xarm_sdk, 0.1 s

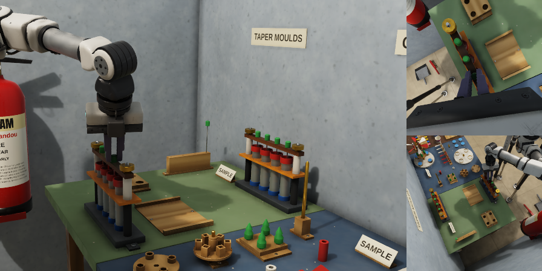R 552 -101 971, 27 26 -93, 69 -72 0, 12. Base. Camera -181 -710 1237, 86 46 -23, 48 -88 3
arm.set_servo_cartesian([551.6, -100.6, 971.0, 179.9, -22.2, 43.9])
arm.set_gripper_position(94)
base.move(0.0, 0.0, 0.0)

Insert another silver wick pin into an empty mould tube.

arm.set_servo_cartesian([551.6, -100.6, 971.0, 179.9, -22.1, 43.8])
arm.set_gripper_position(218)
